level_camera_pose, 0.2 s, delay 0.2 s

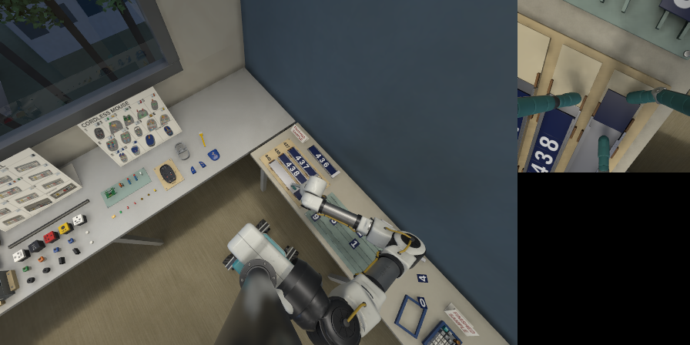R 236 1131 319, -1 98 19, -86 9 -51, 66, tips 0 -39 191, 34 19 192, -34 19 191. Base. Camera 1146, 0 93 36, 100 0 0
R559783330499598519414509449066t500500500i500500500m500500500 B500500500

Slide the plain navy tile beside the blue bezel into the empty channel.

Rt500501500i500501500m499500500
